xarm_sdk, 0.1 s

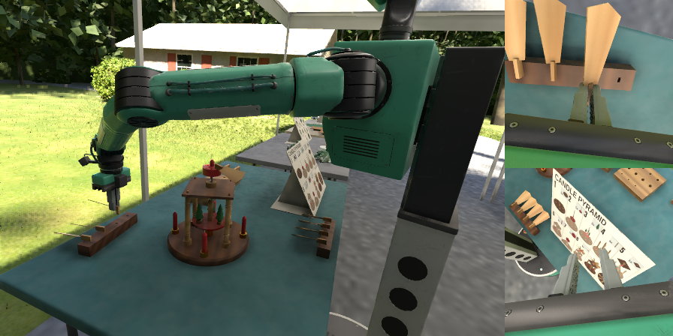R 363 -486 426, 20 59 -78, 95 -32 1, 28. L 709 409 97, 1 0 -100, 30 -95 0, 5. Base. Camera -106 807 515, 55 -78 -30, -80 -59 8
right.set_servo_cartesian([362.8, -486.1, 426.4, 179.6, -38.6, 71.5])
right.set_gripper_position(220)
left.set_servo_cartesian([709.2, 409.3, 97.1, 179.8, -0.5, 17.7])
left.set_gripper_position(37)
base.move(0.0, 0.0, 0.0)

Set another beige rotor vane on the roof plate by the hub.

right.set_servo_cartesian([362.3, -485.8, 426.8, 179.5, -38.6, 71.6])
left.set_servo_cartesian([688.4, 396.6, 125.3, 179.9, 0.1, 3.2])
left.set_gripper_position(0)
